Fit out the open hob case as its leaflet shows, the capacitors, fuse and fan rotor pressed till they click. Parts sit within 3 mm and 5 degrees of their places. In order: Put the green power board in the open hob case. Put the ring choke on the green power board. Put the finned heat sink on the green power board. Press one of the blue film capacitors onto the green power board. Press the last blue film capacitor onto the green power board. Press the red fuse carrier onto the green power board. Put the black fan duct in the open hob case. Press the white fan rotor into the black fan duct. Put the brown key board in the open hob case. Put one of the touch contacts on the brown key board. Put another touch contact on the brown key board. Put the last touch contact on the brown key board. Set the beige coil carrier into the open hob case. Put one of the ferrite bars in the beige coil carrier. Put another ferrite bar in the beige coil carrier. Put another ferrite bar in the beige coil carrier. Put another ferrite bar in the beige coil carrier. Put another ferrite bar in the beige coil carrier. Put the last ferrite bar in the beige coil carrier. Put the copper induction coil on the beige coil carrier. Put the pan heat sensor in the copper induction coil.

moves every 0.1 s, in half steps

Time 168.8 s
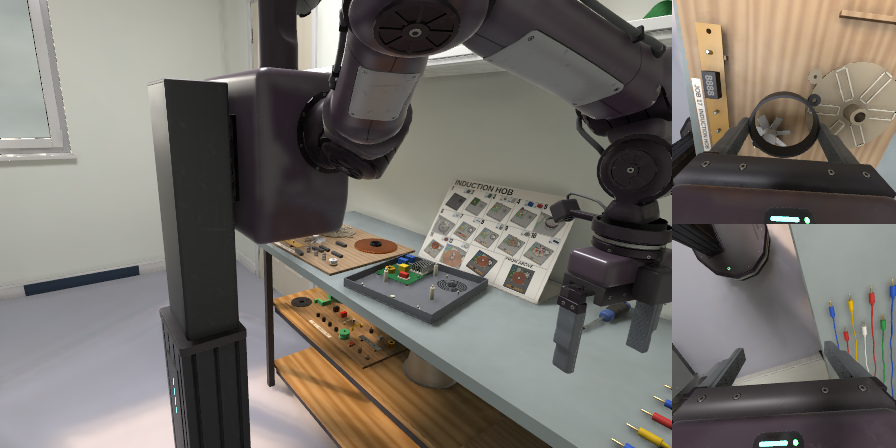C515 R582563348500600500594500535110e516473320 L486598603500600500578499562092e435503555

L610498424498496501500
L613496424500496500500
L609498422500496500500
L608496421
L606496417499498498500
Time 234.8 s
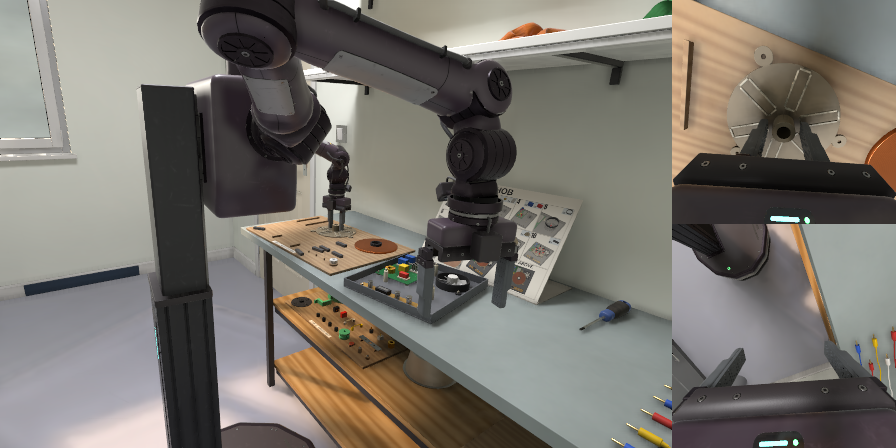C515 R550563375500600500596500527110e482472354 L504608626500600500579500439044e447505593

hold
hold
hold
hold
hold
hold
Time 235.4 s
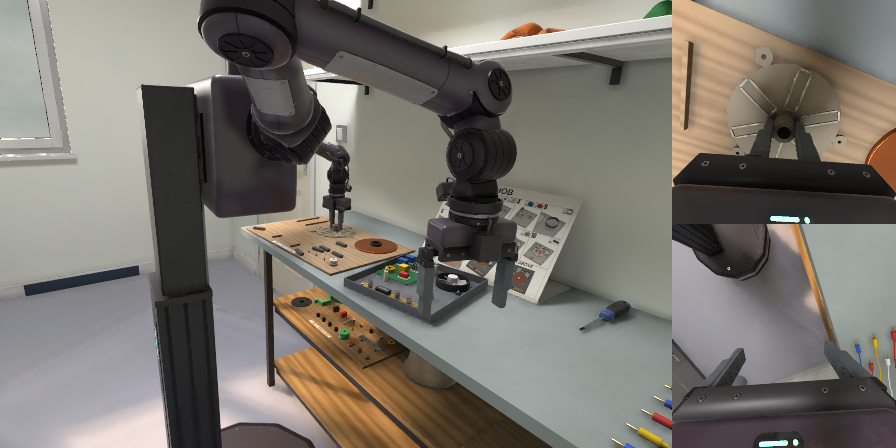C515 R550563375500600500596500527110e482472354 L504608626500600500579500439028e447505593

L501480492500496500500
L509466479500492500500
L530468448502478499500
L549478416500464500500
L562484394500458500500
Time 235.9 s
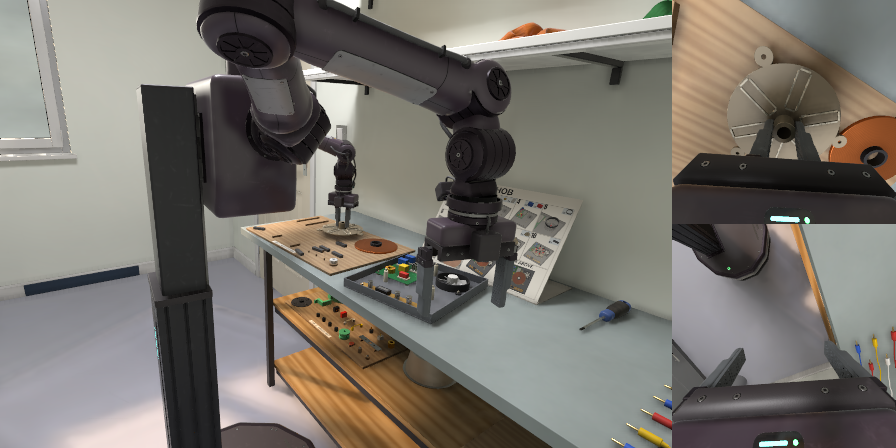C515 R550563375500600500596500527110e482472354 L513602613500600500590500457028e447503593

L568488389500456500500
L569490386499454498500
L564490387497454500500e558506479
L561490387500454500500e566504473
L560490386500452500500e568498466
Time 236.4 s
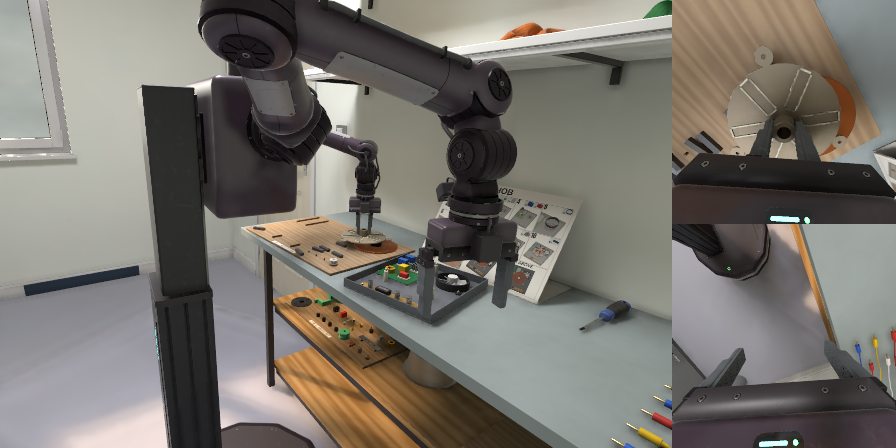C515 R550563375500600500596500527110e482473354 L530600585500600500600500494028e461505588

Re506496500 L559490384499452498500e571496460
Re504500502 L556490384499452498500e575490452
L552488382500454500500e575486446
L551488381500454500500e574490439
L546490382499452498500e568490432
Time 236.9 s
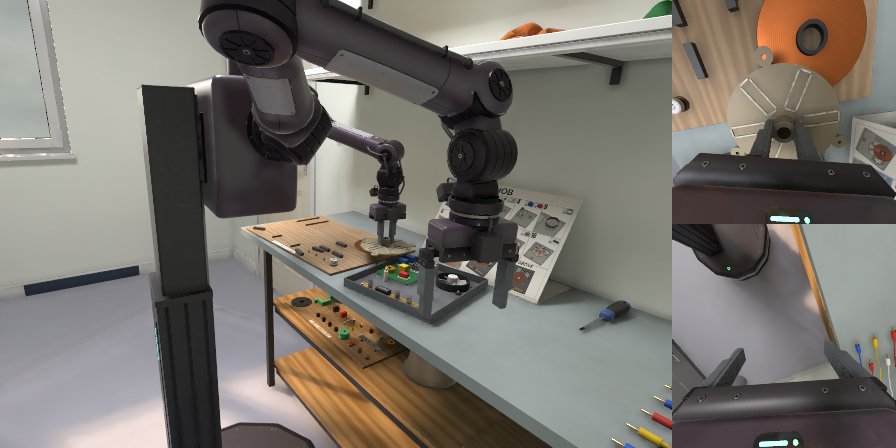C515 R550563375500600500596500527110e482472354 L547598549500600500591500542028e480502575

L544490381499452498500e566492426
L542486380500452500500e565496416
L541490378500454500500e561498411
L536492382499456498500e551494406
L534490395499460498500e541500407
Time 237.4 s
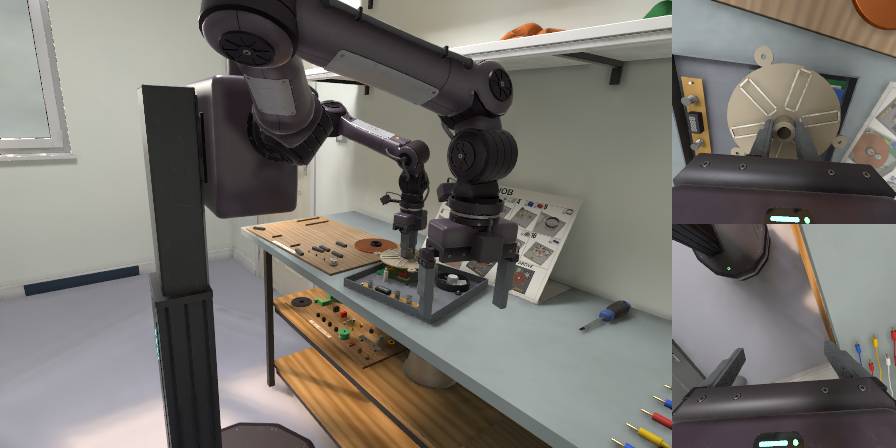C515 R551563375500600500596500527110e482472354 L559595517500600500565500576028e497500552

L528492413499466498500
L521494429499472498500
L513502457500482500500
L505512478500492500500
L499510493
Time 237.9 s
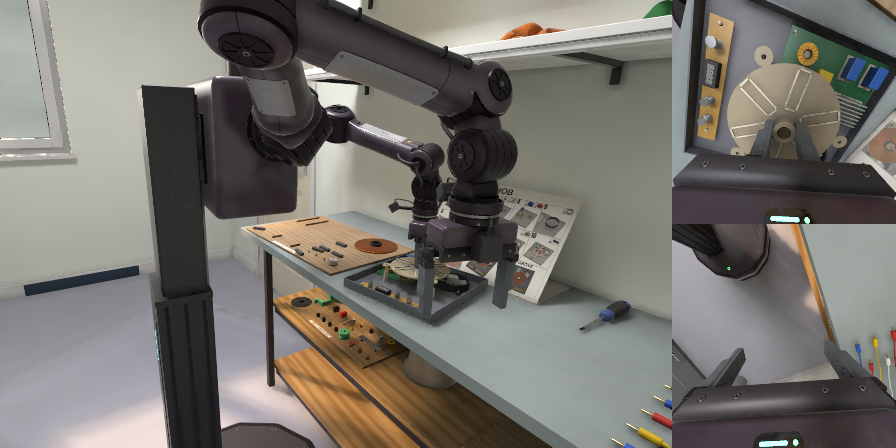C515 R551563375500600500596500527110e482472355 L564597502500600500550500587028e502503537

hold
hold
hold
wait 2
L497498503
L495498504
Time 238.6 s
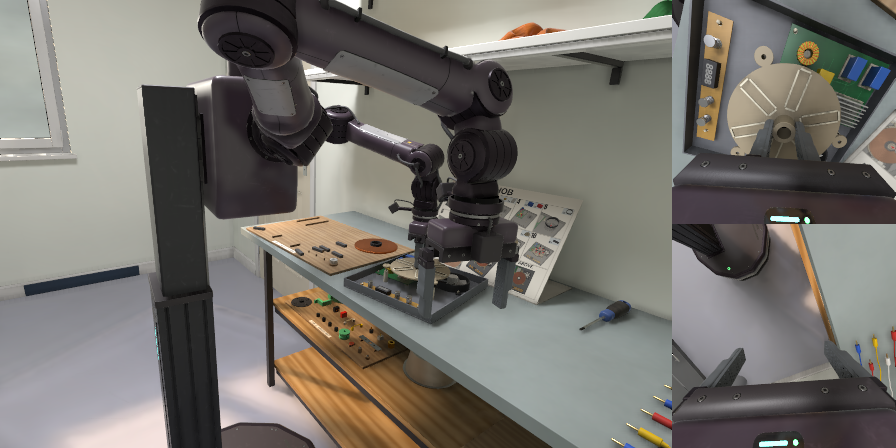C515 R550563375500600500596500527110e482472354 L564597503500600500550500587028e502504537

hold
hold
hold
L497504500
L498512501500498500500
L498514501
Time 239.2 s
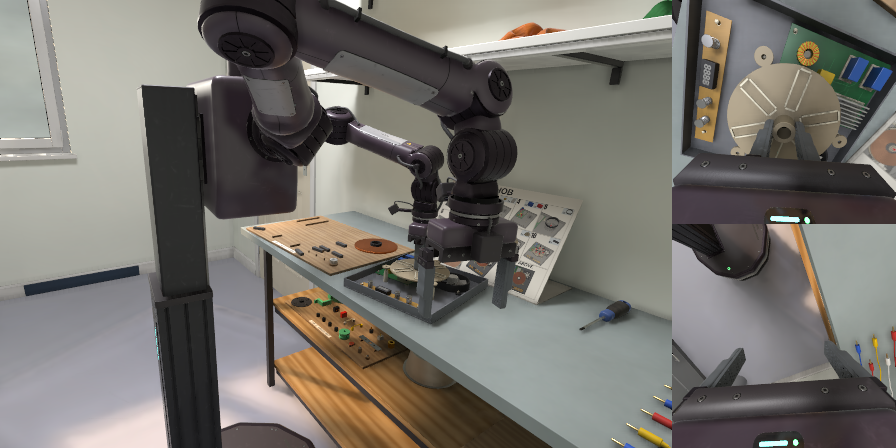C515 R550563375500600500596500527110e482472355 L564598503500600500550500587028e502505537

L497512500500500500500
L497510500
hold
hold
hold
L497500500500500500510
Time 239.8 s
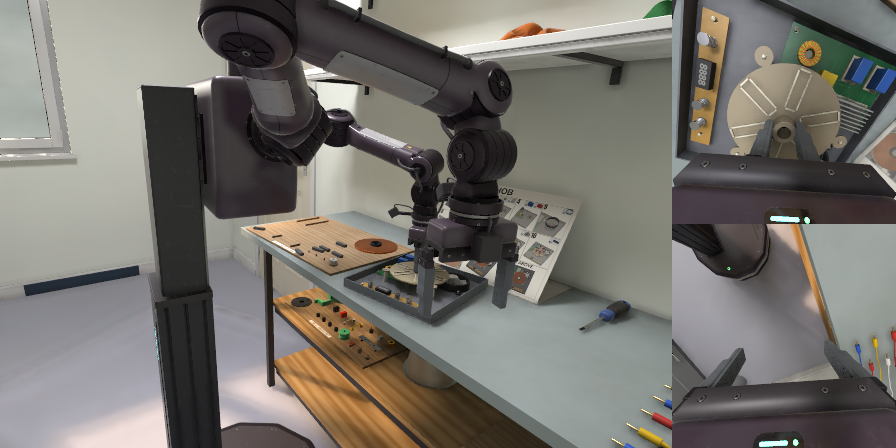C515 R550563375500600500596500527110e482472355 L564600503500600500549500587028e502506536

L497500500500500500508
hold
hold
hold
hold
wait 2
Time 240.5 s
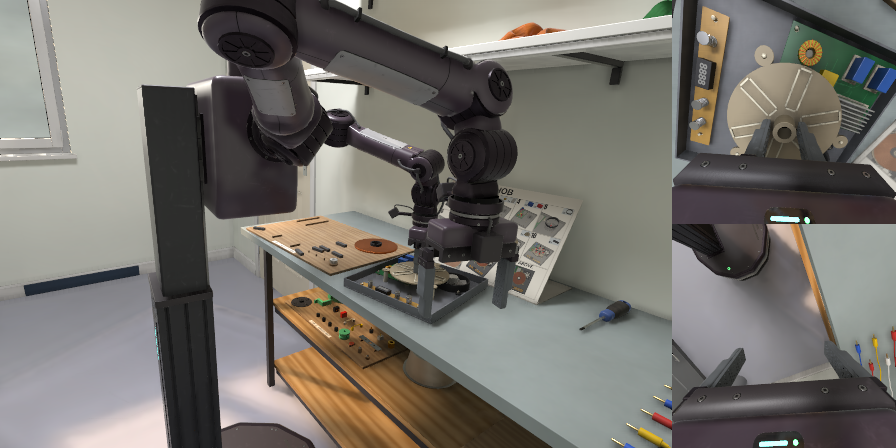C515 R550563375500600500596500527110e482472355 L564600503500600500549500587036e502506536

L497476503
L491456505499502498500
L467444520499506498500e486452549
L437446540500512500500e473440576
L407472558500516500500e457456597
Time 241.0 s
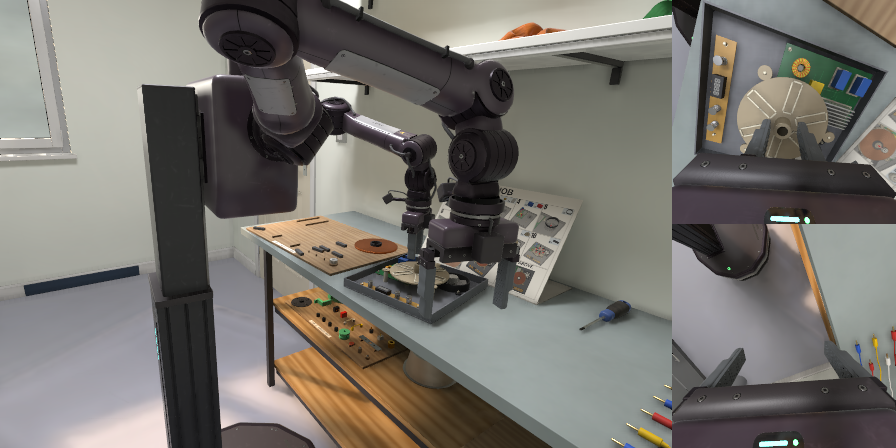C515 R551563375500600500596500527110e482472354 L558590507500600500553500585036e499496547

L390500568500518500490e445480605
L384512573500520503500e435490603
L385514572500522503500e430494591
L385516569500522500500e422496585
L384516570500522500500e413498580
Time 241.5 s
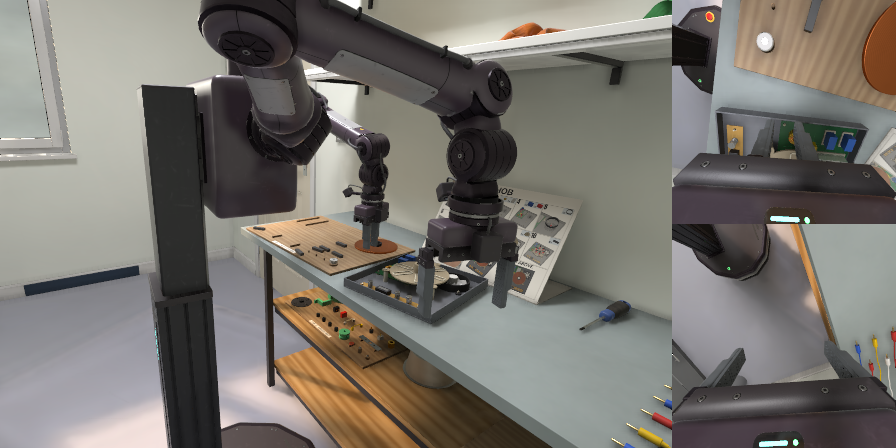C515 R550563375500600500596500527110e482472354 L530592524500600500567500574026e479493575

L385514572500520500500e408496568
L385514572501520502500
L385516572501520502500
L387518570500520500500
L391520566498520501500
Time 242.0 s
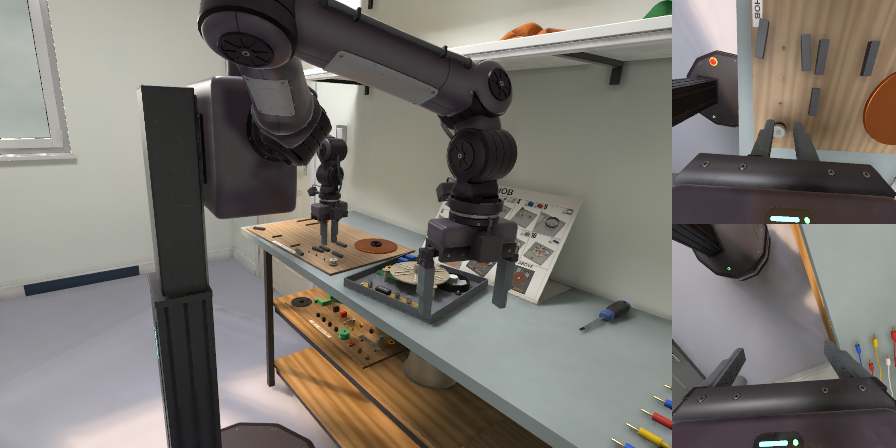C515 R550563375500600500596500527110e482472354 L496597546501600500581499558026e449494592

L400520562501518502500e370528527
L414518553501516502500e384534512
L431516543500512500500e401534501
L452512530500508500500e425522495
L467508520500506500500e455514496
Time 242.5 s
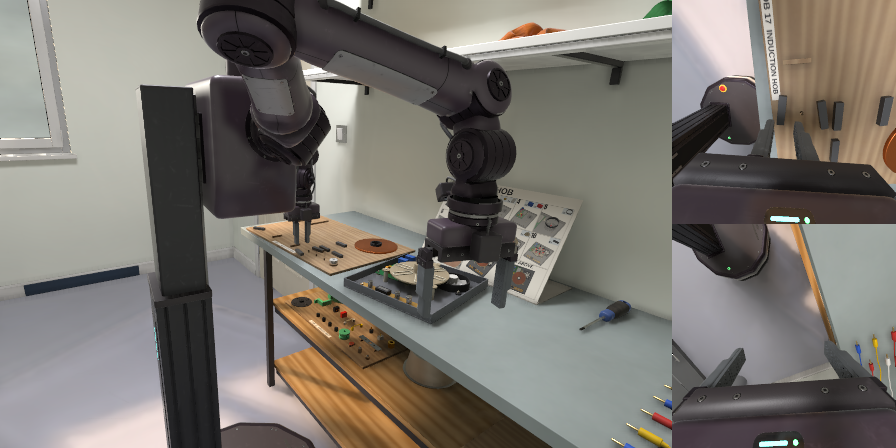C515 R550563375500600500596500527110e482472354 L475601558500600499588500547026e419501594

L485502510
L494500502
hold
hold
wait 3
L500500500
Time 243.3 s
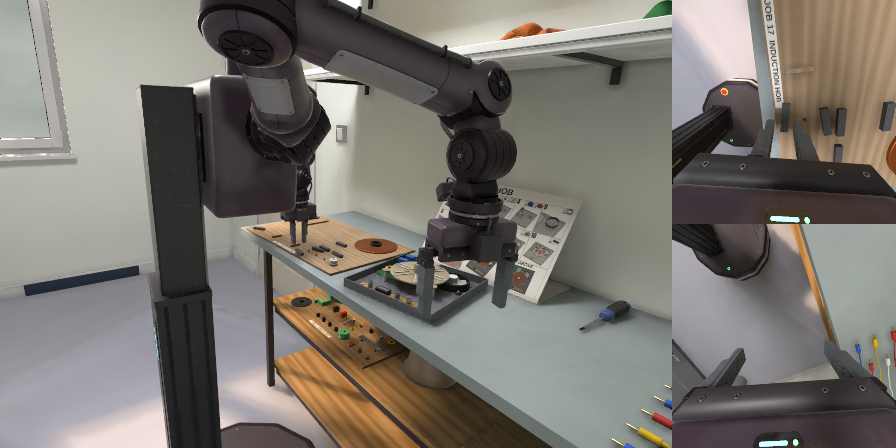C515 R550563375500600500596500527110e482472354 L473602560500600500589500546026e415502594

hold
L499500498
hold
hold
L499518498
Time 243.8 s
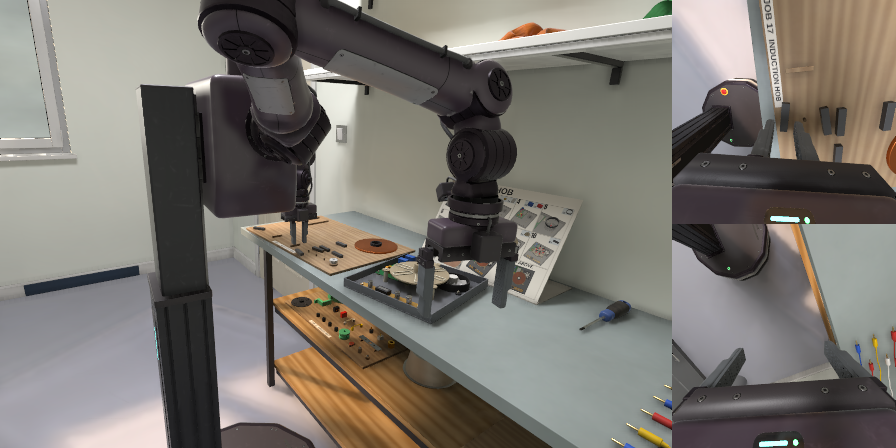C515 R550563375500600500596500527110e482472354 L474602560501600500589500546026e416502594

L499534498500498500500
Re503500500 L498538501e514520501
L498530501e506520500
L497516500
L497504500
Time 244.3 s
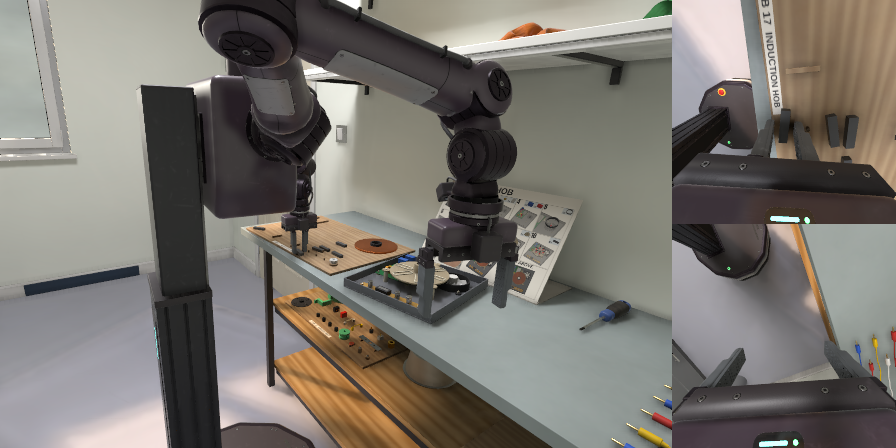C515 R550563375500600500596500527110e482472354 L474610560500600500588500547026e418505594

hold
L499500498500500500483
hold
hold
hold
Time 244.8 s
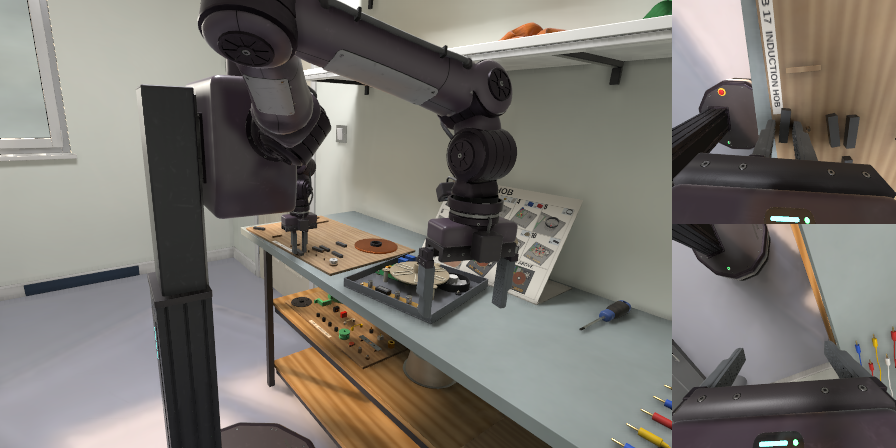C515 R550563375500600500596500527110e482472354 L474610559500600500588500547024e419506594

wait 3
L498498501500500500497
L498498501500500500497
L498500501500500500497
L497500500500500500497
L499498498500500500497
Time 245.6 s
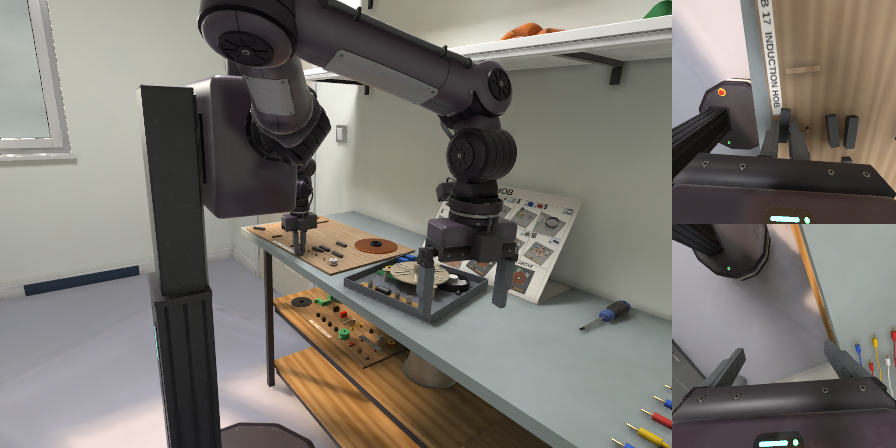C515 R550563375500600500596500527110e482472354 L474610560500600500588500547012e419506594

L499498498500500500497
L503490497502502499497
L509472495502502499497
L537464482500508497497
L578472462500518497497
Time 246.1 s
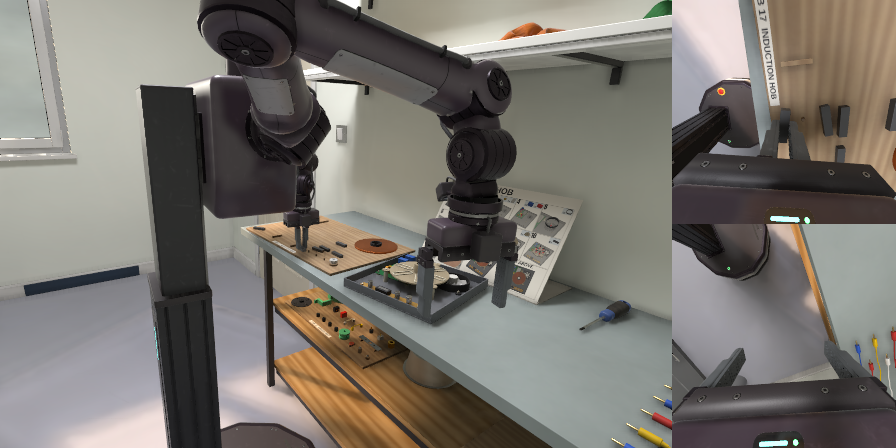C515 R550563375500600500596500527110e482472354 L476606559501600500589499545012e422504595

L609480449502526496497
L621484442503528495497e645486482
L624484439503528495497
L623484440503528495497
L620484440502528493505
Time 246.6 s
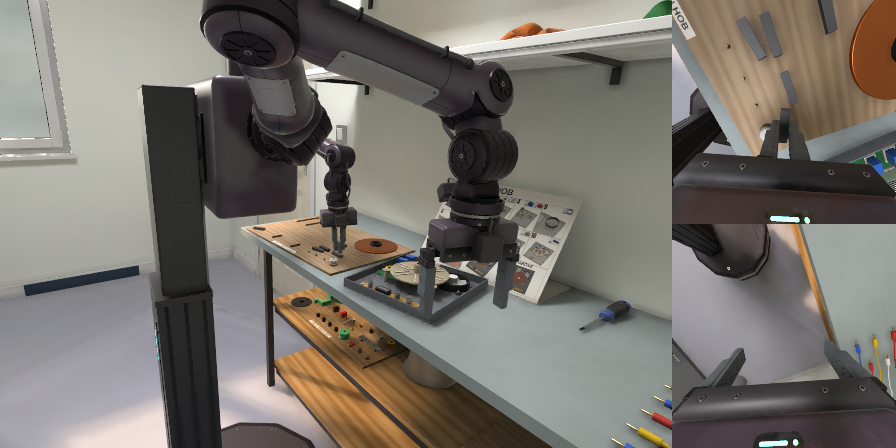C515 R551563375500600500596500527110e482472355 L511601543505600502598495520012e459502589

L620484440502528493500
L623484440503530492500e599492431
L622486443505530493500e594486420
L621488444505528493500
L614492445503526495500
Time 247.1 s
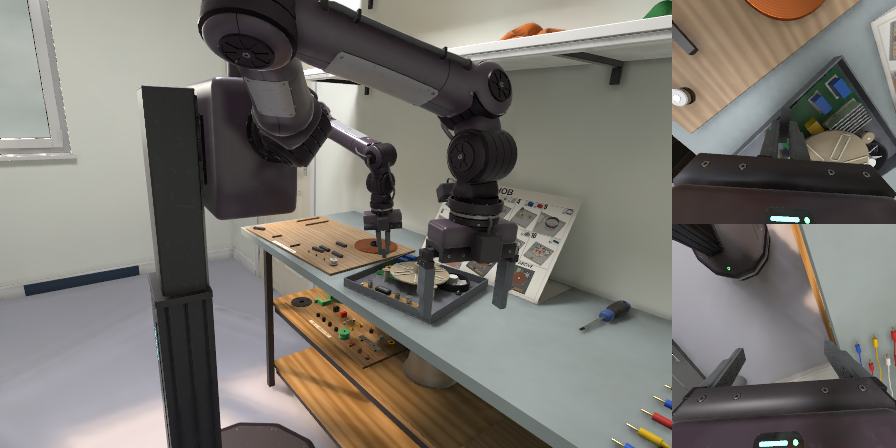C515 R551564375500600500596500527110e482473355 L545598526511599503599490492012e486500569

L600492451503522495500
L583496461503518495500
L562498471503516495500
L541498481502510496500
L521498490502506499500
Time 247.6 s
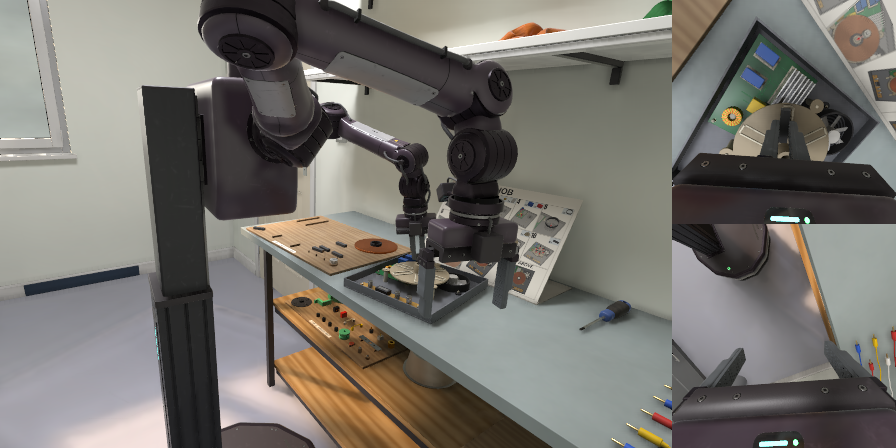C515 R551563375500600500596500527110e482473355 L566597516515599504596487476012e497501551

L506498498
hold
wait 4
L496498501
hold
hold
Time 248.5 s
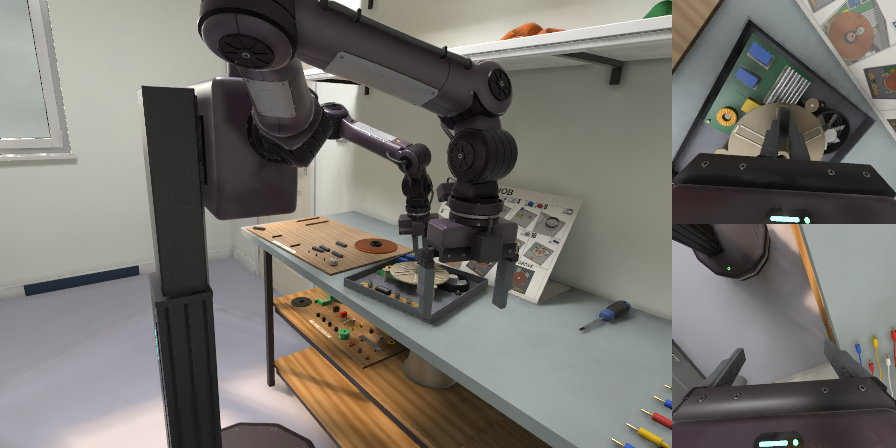C515 R550563375500600500596500527110e482473355 L567597516515599504596487474012e498501550

hold
L496508501
L496514501
L497514500
L497508500
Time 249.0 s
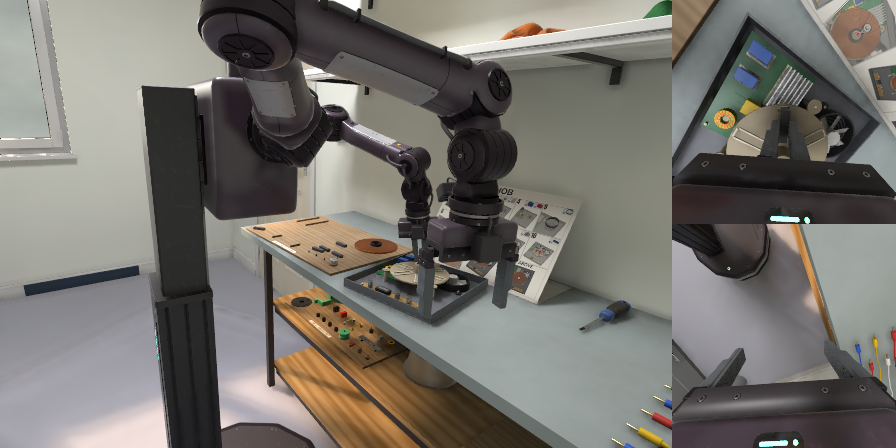C515 R550563375500600500596500527110e482473355 L567600516515599504596487474012e498503549

L494504500
L492500499
L493500498501498507500
L495500497501498517500
L496500495500500518500
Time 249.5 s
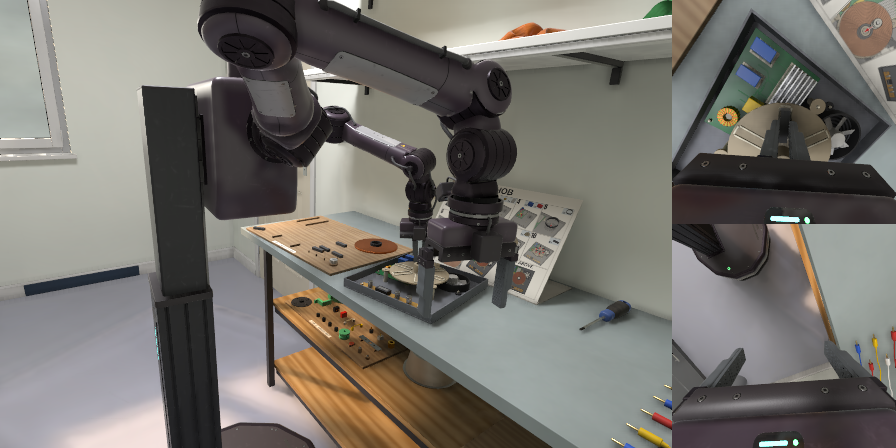C515 R550563375500600500596500527110e482473355 L566600515506600505597495475012e500504545

L497502497496500514500
L497502500494500508500
L498500501492500506500
hold
L498500504
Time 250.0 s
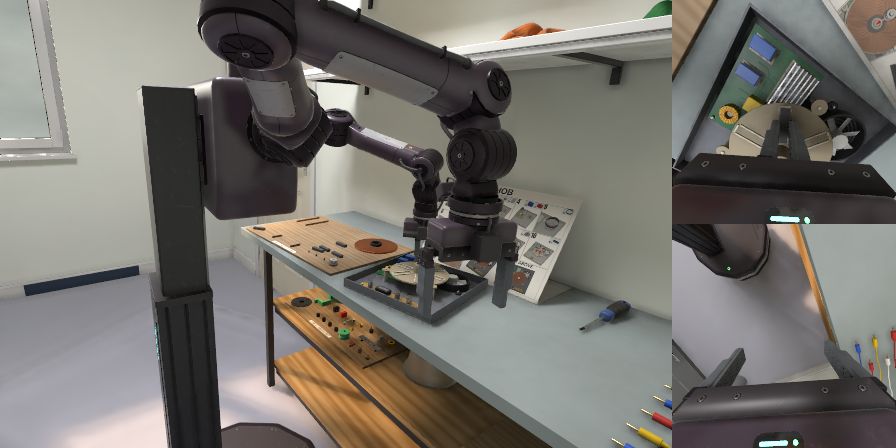C515 R550563375500600500596500527110e482473355 L567601515499600500597501475012e501506539

L497500503499500498500
hold
L497500503
hold
L496500501500500500510
L496500501500500500508
hold
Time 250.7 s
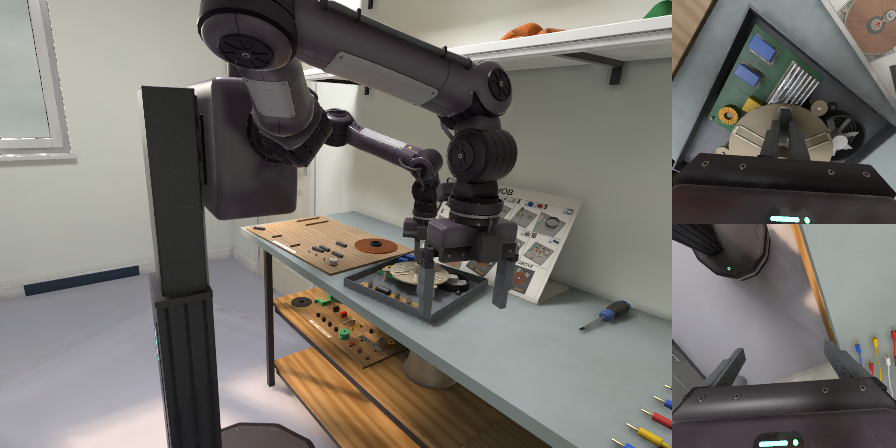C515 R550563375500600500596500527110e482473355 L567601515500600500597500475012e501506540

hold
hold
hold
hold
hold
L493478504500498500500
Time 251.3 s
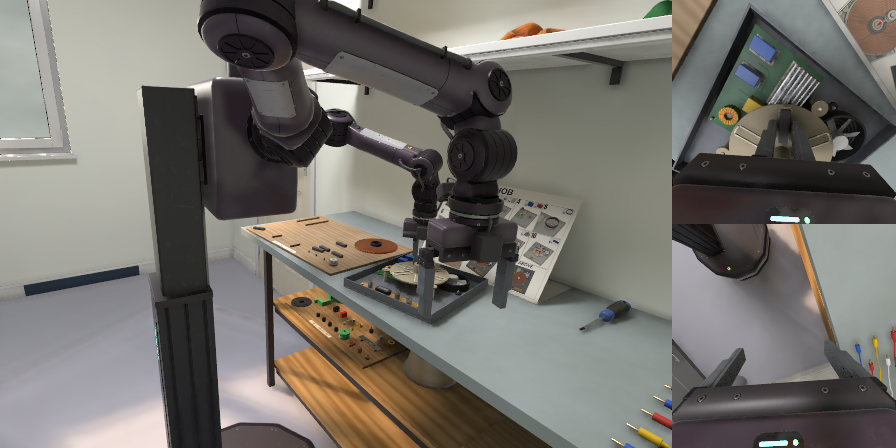C515 R550563375500600500596500527110e482473355 L567601515500600500597500475020e501506540

L481460511500494500500
L449464536500482500500e475470569
L416480559500470500497e455464601
L396494573500462500500e439472610
L386504576500458500500
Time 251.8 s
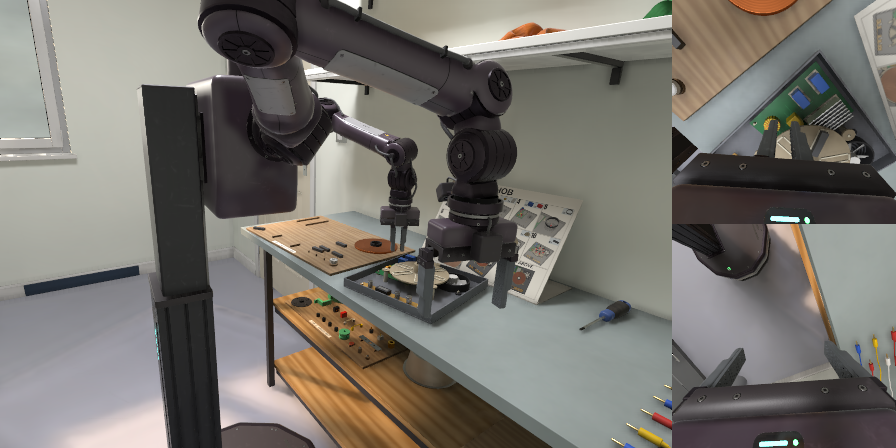C515 R550563375500600500596500527110e482472355 L548595529501600500600499500017e491498562

L385506575498458501500
L386506573498458501500
L385508574501458502500e405502576
L386508576501458502500
L386508576498458501500
